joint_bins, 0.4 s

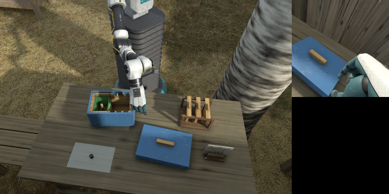R joints 46 25 68 11 -75 34, 640 -470 188, 18 17 -97, 76 -65 2, 15, tips 15 26 125, 15 69 126, 6 44 74, -10 40 66, -21 39 59. Torso joints 363. Base. Camera 1066 -834 1037, -46 39 -80, 64 77 1

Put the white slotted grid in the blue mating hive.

128 128 129 128 128 128 40 128 128 128 128 128 128 128 128 128 128 128 128 128 128 128 128 196 151 129
